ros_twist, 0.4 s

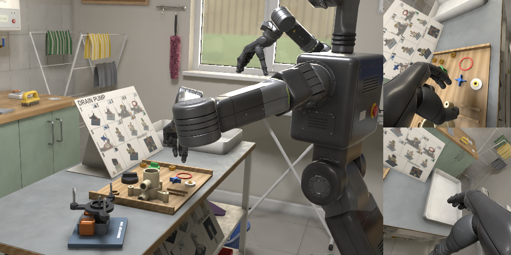R 392 -190 370, 0 0 -100, 100 0 0, 96, tips 15 -12 123, 21 106 124, 4 106 125, -13 107 122, -28 104 102. L 384 234 129, 0 0 -100, -82 57 0, 45, tips 15 -17 125, 24 -77 125, 6 -77 126, -10 -40 66, -21 -39 59. Base. Camera -451 1282 539, 59 -77 -23, -79 -61 4

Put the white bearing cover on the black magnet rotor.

right_twist: {linear: {x: 0.001, y: -0.002, z: -0.001}, angular: {x: 0.00, y: 0.00, z: 0.00}}
right_gripper: {position: 0.096}
right_thumb: {thumb_x: 0.000, thumb_y: 0.000, thumb_z: 0.000}
right_index: {index_x: 0.000, index_y: 0.000, index_z: 0.000}
right_middle: {middle_x: 0.000, middle_y: 0.000, middle_z: 0.000}
right_ring: {ring_x: 0.000, ring_y: 0.000, ring_z: 0.000}
right_little: {little_x: 0.000, little_y: 0.000, little_z: 0.000}
left_twist: {linear: {x: 0.011, y: -0.121, z: -0.080}, angular: {x: 0.00, y: 0.01, z: -0.22}}
left_gripper: {position: 0.046}
left_thumb: {thumb_x: 0.000, thumb_y: 0.000, thumb_z: 0.000}
left_index: {index_x: 0.000, index_y: 0.000, index_z: 0.000}
left_middle: {middle_x: 0.000, middle_y: 0.000, middle_z: 0.000}
left_ring: {ring_x: 0.000, ring_y: 0.000, ring_z: 0.000}
left_little: {little_x: 0.000, little_y: 0.000, little_z: 0.000}
cmd_vel: {linear: {x: 0.000, y: 0.000}, angular: {z: 0.000}}
